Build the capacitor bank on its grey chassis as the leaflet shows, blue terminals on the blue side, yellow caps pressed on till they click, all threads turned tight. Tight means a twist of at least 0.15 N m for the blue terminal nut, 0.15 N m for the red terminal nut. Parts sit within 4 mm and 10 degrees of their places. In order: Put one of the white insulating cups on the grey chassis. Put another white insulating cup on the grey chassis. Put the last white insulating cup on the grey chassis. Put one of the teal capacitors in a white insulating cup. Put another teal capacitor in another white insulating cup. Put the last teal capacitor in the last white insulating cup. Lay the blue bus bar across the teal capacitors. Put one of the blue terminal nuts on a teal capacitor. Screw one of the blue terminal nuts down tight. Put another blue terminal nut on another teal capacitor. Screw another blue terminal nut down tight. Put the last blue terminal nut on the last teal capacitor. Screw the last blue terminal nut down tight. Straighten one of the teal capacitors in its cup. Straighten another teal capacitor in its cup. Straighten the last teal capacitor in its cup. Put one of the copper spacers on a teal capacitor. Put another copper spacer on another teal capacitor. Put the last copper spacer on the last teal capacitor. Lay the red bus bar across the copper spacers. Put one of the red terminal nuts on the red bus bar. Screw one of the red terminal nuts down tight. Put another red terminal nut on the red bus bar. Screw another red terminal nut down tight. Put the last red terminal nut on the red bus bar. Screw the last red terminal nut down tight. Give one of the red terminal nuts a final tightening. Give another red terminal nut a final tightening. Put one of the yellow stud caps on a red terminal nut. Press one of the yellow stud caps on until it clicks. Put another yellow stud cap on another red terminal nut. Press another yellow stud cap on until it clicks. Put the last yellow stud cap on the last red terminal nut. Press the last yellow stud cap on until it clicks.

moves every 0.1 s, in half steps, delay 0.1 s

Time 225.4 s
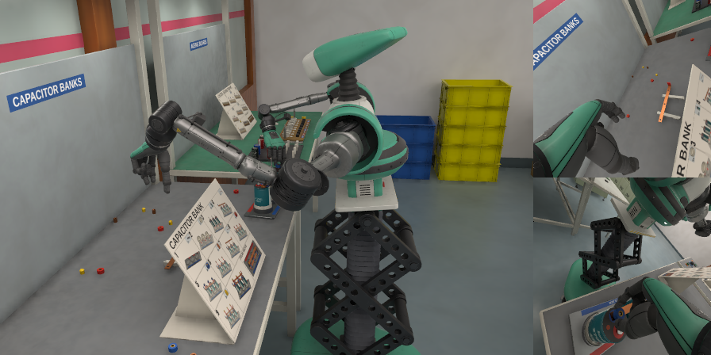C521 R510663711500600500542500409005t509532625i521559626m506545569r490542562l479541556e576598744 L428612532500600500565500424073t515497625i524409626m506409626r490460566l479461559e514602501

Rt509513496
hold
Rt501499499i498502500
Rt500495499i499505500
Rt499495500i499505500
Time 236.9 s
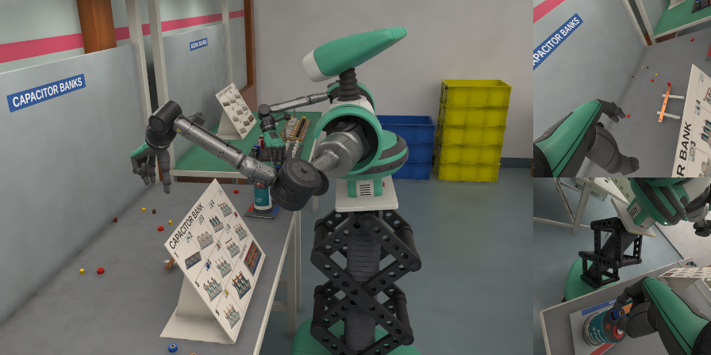C521 R510663711500600500542500409004t509532625i523558626m506545570r490542562l479541556e576598744 L428612532500600500565500424073t515497625i524409626m506409626r490460566l479461559e514602501

Rt509512496i495491496
Rt509512496i496490496
Rt507513496
Rt502499499i497501500
Rt500496500i498503500
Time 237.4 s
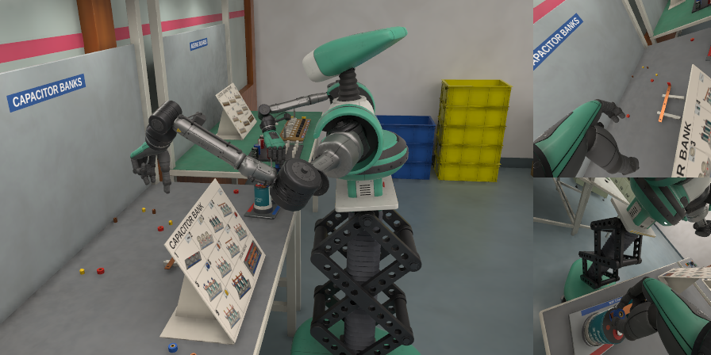C521 R510663711500600500542500409006t517531625i517561626m506545570r490542562l479541556e576598744 L428612532500600500565500424073t515497625i524409626m506409626r490460566l479461559e514602501

Rt500495500i498505500
Rt498496500i501503500
Rt492499500i507501500
Rt487503500i513497500
Rt486507500i513494500
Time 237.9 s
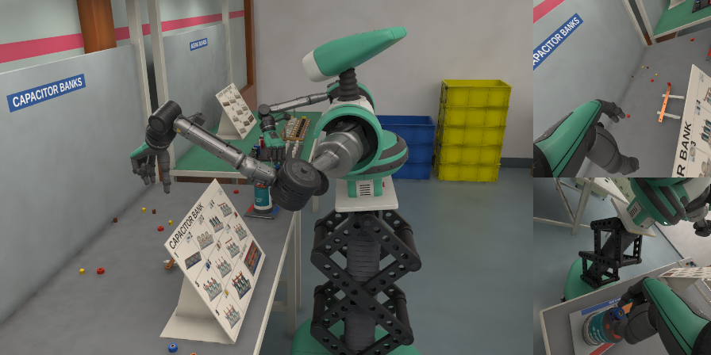C521 R510663711500600500542500409013t508527625i523565626m506545570r490542562l479541556e576598744 L428612532500600500565500424073t515497625i524409626m506409626r490460566l479461559e514602501

Rt492508500i507493500
Rt501509499i500491498
Rt506512498i494488497
Rt509513498i494488496
Rt509508499i495492498
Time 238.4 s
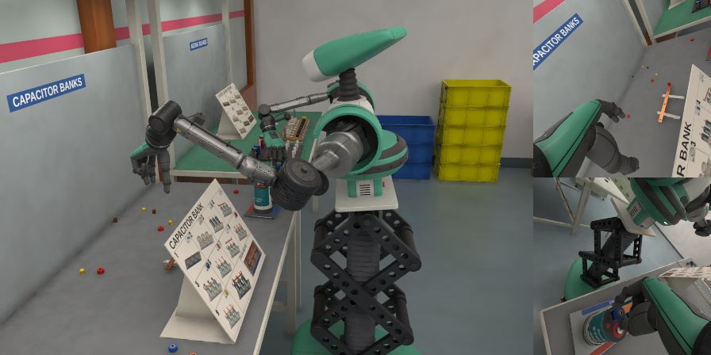C521 R510663711500600500541500409000t504535625i527555625m506545570r490542562l479541556e576598744 L428612532500600500565500424073t515497625i524409626m506409626r490460566l479461559e514602501

Rt510508498i496493497
Rt510508498i495493497
Rt510509497i495493496
Ri494493496
Rt509511496i495492496
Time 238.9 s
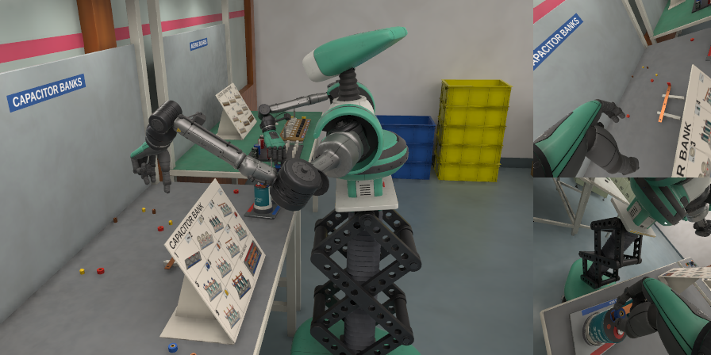C521 R510663711500600500542500409003t510533625i523557625m506545570r490542562l479541556e576598744 L428612532500600500565500424073t515497625i524409626m506409626r490460566l479461559e514602501

Ri496491497
Rt506512496i497491497
Rt505512496
Rt500497500i498504501
Rt498493500i498507501
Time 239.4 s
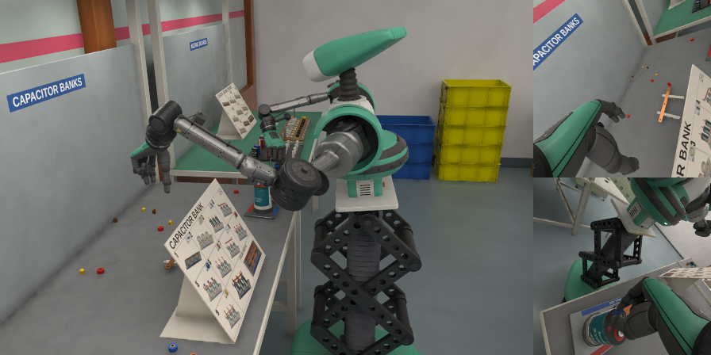C521 R511663711500600500542500409004t519533624i516559625m506545570r490542562l479541556e576598744 L428612532500600500565500424073t515497625i524409626m506409626r490460566l479461559e514602501

Rt497493500i499507500
Rt493496500i504503500
Rt488501500i511499500
Rt486506500i514495500
Rt489508500i510493500
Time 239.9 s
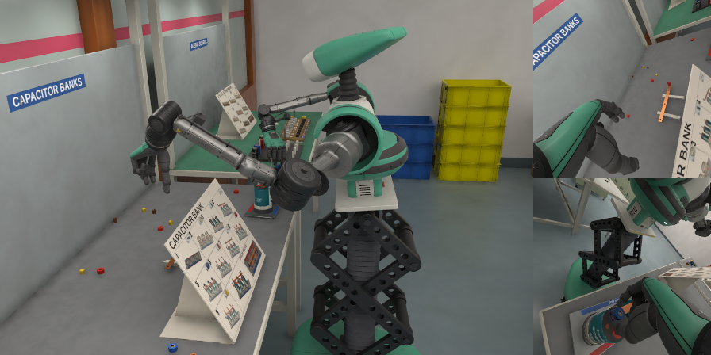C521 R510663711500600500542500409011t505528625i526564626m506545570r490542562l479541556e576598744 L428612532500600500565500424073t515497625i524409626m506409626r490460566l479461559e514602501

Rt497509500i503492499
Rt504511499i496489498
Rt508512498i493487496
Rt510508498i495492497
Ri495493497
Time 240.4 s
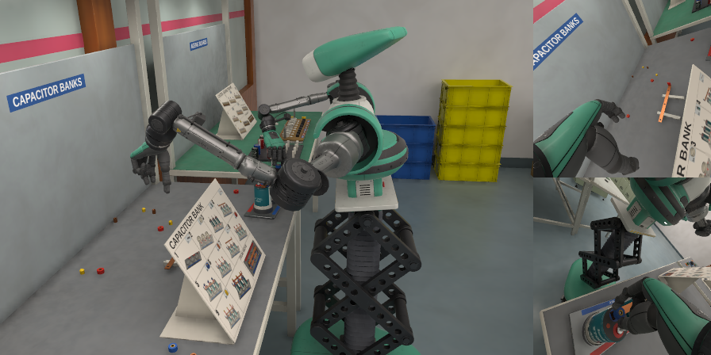C521 R510663711500600500541500409000t504536625i527555625m506545570r490542562l479541556e576598744 L428612532500600500565500424073t515497625i524409626m506409626r490460566l479461559e514602501

Rt509508498
Rt510508498i495493497
Rt511509497i495492496
Rt511510496i495492496
Rt510512496i495491496
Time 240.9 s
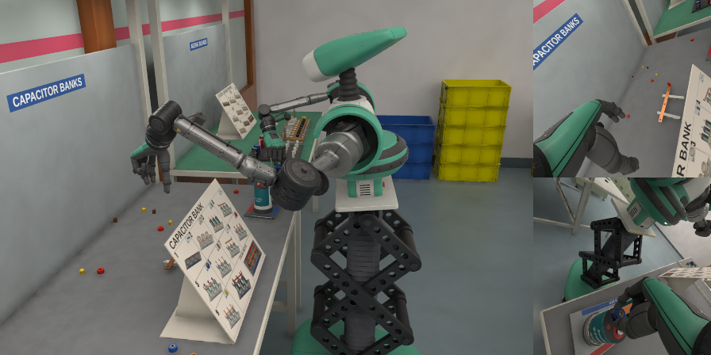C521 R510663711500600500542500409005t512532625i521559626m506545570r490542562l479541556e576598744 L428612532500600500565500424073t515497625i524409626m506409626r490460566l479461559e514602501

Ri496490496
Rt506512496
Rt500498500i498502501
Rt499495500i499505501
Rt498494500i499506500
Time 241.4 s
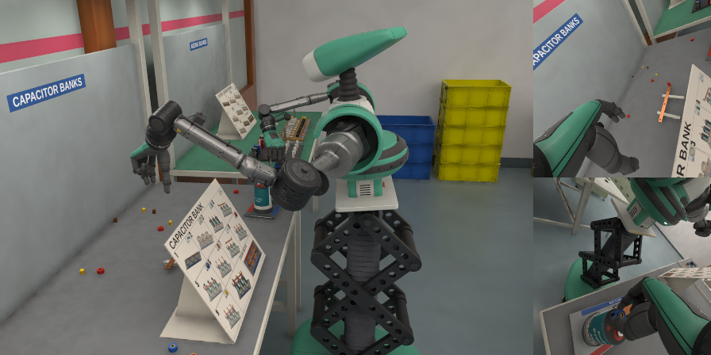C521 R510663711500600500542500409007t518531624i516562626m506545570r490542562l479541556e576598744 L428612532500600500565500424073t515497625i524409626m506409626r490460566l479461559e514602501

Rt496496500i502504500
Rt490499500i508500500
Rt486504500i513496500
Rt487507500i512493500
Rt494508500i506493499
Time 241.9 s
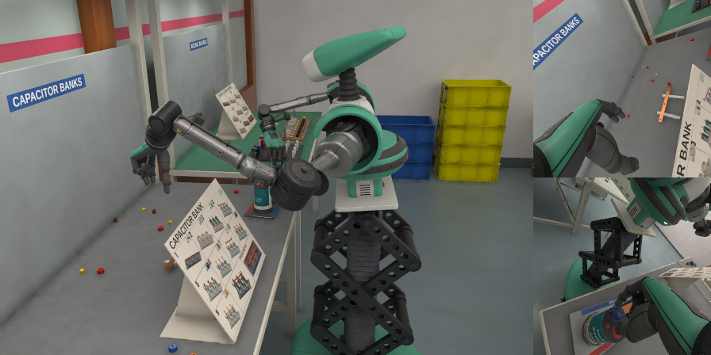C521 R510663711500600500542500409010t505529625i527564626m506545570r490542562l479541556e576598744 L428612532500600500565500424073t515497625i524409626m506409626r490460566l479461559e514602501

Rt502510499i498491498
Rt507512498i494488496
Rt509512498i494488497
Rt509507499i495493498
R502500499t509507498i495493497
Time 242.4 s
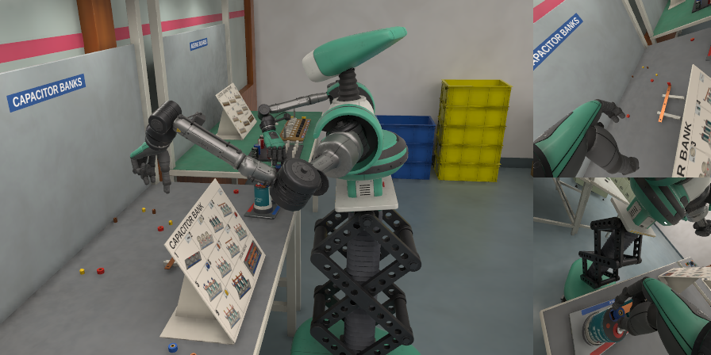C521 R510663711500600500541500409000t505536625i527555625m506545570r490542562l479541556e576598744 L428612532500600500565500424073t515497625i524409626m506409625r490460566l479461559e514602501

Rt510508498
Rt510509497i495493496
Rt511510496i495492496
Rt511511496i495491496
Ri495490496
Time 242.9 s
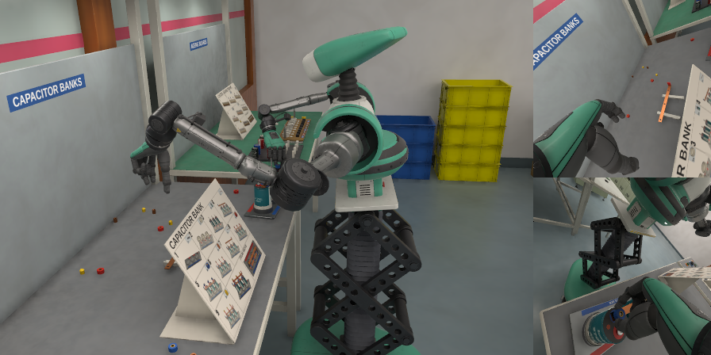C521 R510663711500600500542500409005t511532624i522559625m506545570r490542562l479541556e576598744 L428612532500600500565500424073t515497625i524409626m506409626r490460566l479461559e514602501

Rt508513496
Ri499489497
Rt501497500i499504501
Rt499494500i499506500
Rt497494500i500505500
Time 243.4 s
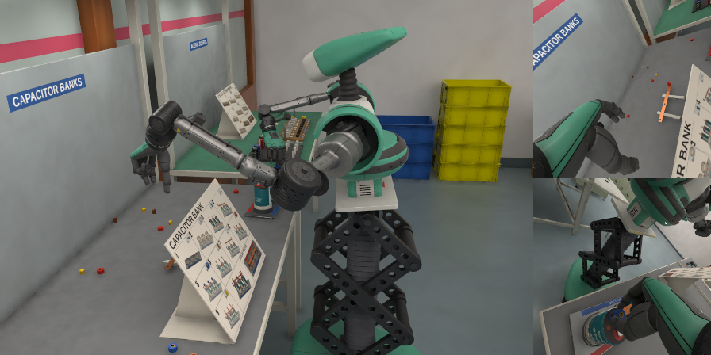C521 R510663711500600500542500409008t518531624i516563626m506545570r490542562l479541556e576598744 L428612532500600500565500424073t515497625i524409626m506409626r490460566l479461559e514602501

Rt492497500i505502500
Rt487502500i511498500
Rt485506500i513494500
Rt491508500i509493500
Rt499509500i501492499
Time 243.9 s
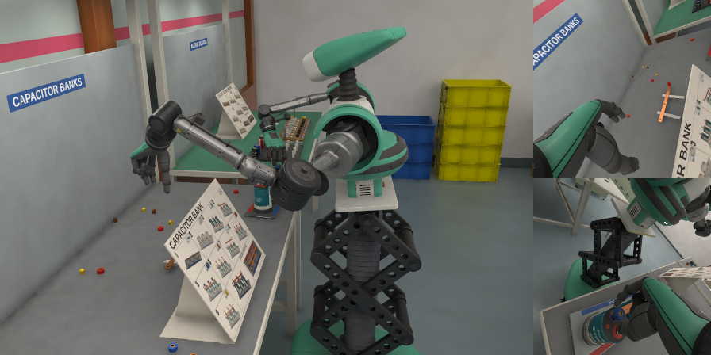C521 R510663711500600500542500409008t503530625i528562626m506545570r490542562l479541556e576598744 L428612532500600500565500424073t515497625i524409626m506409626r490460566l479461559e514602501

Rt505511498i495489497
Rt509512498i494487496
Rt510508499i496492498
hold
Rt510508498i495493497
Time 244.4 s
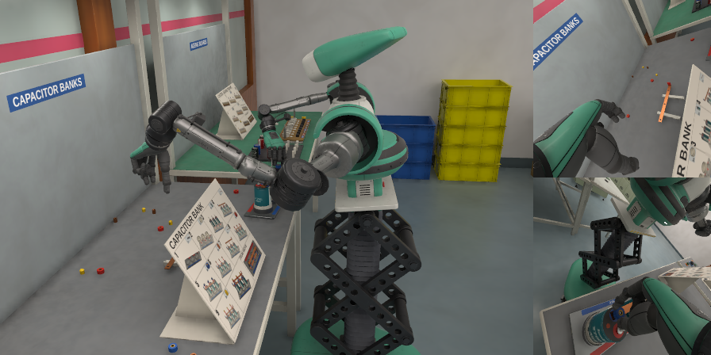C521 R510663711500600500541500409000t505535625i527555626m506545570r490542562l479541556e576598744 L428612532500600500565500424073t515497625i524409626m506409626r490460566l479461559e514602501

Rt510508497i494493496
Rt511509497i494492496
Rt510511496i494491496
Rt509512496
Rt509513496i497490496
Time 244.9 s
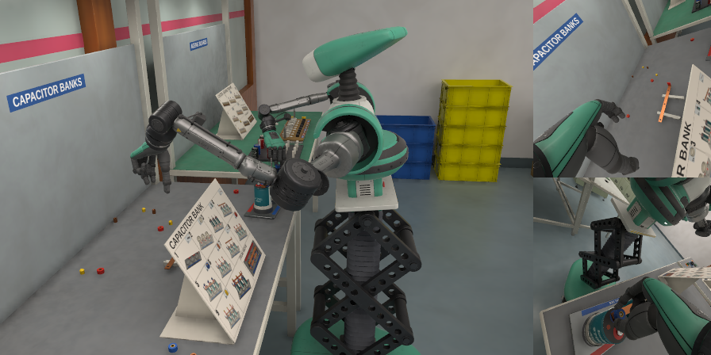C521 R510663711500600500542500409006t512531625i519560626m506545570r490542562l479541556e576598744 L428612532500600500565500424073t515497625i524409626m506409626r490460566l479461559e514602501

hold
Rt502498500i498502500
Rt499495500i498505500
Rt498494500i498505500
Rt495496500i503503500
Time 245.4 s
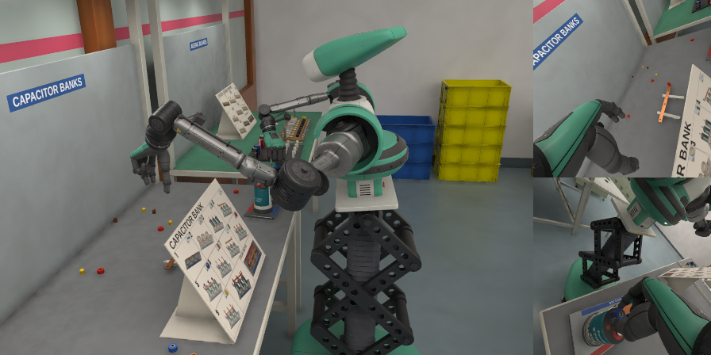C521 R510663711500600500542500409012t517528625i515565626m506545570r490542562l479541556e576598744 L428612532500600500565500424073t515497625i524409626m506409626r490460566l479461559e514602501

Rt489500500i509500500
R500500500t486505500i514495500
Rt488507500i512493500
Rt496508499i505492499
Rt503511499i497490498
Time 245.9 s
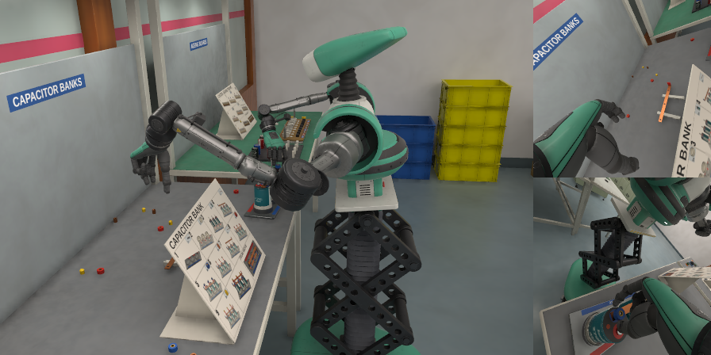C521 R510663711500600500542500409006t503531625i530560626m506545570r490542562l479541556e576598744 L428612532500600500565500424073t515497625i524409626m506409626r490460566l479461559e514602501

Rt508512498i493488497
Rt510509499
hold
Rt509508498i495493497
Rt509508497
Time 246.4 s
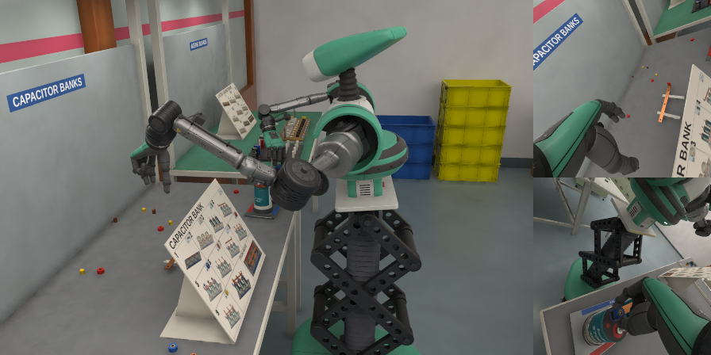C521 R510663711500600500542500409001t506535625i526556626m506545570r490542562l479541556e576598744 L428612532500600500565500424073t515497625i524409626m506409626r490460566l479461559e514602501

Rt510509497i494493496
Rt510510497i494492496
Rt510511496
Rt509512496i496490496
Rt508513495
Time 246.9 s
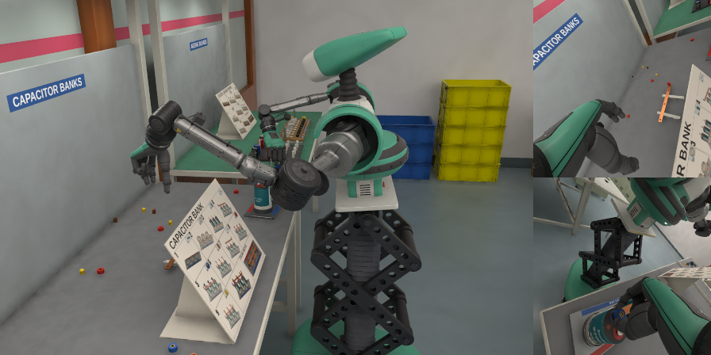C521 R510663711500600500542500409006t513531625i519560626m506545570r490542562l479541556e576598744 L428612532500600500565500424073t515497625i524409626m506409626r490460566l479461559e514602501

Rt503499500i497502500
Rt501496500i499504500
Rt499494500i499505500
Rt497495500i501503500
Rt492499500i507501500
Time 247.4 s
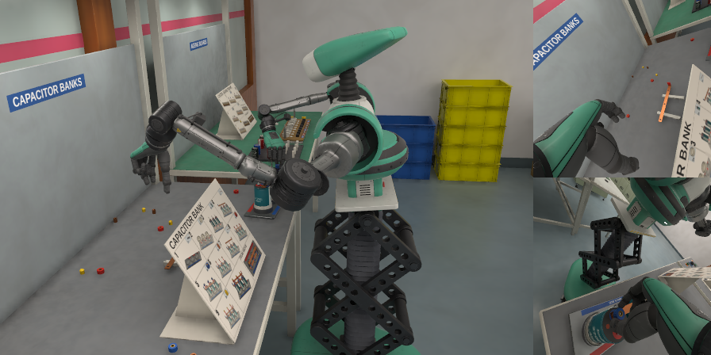C521 R510663711500600500542500409013t517527624i515566626m506545570r490542562l479541556e576598744 L428612532500600500565500424073t515497625i524409626m506409626r490460566l479461559e514602501

Rt486503500i512497500
Rt486507500i513494500
Rt492508500i507493500
Rt501510499i500491498
Rt506512498i494488497
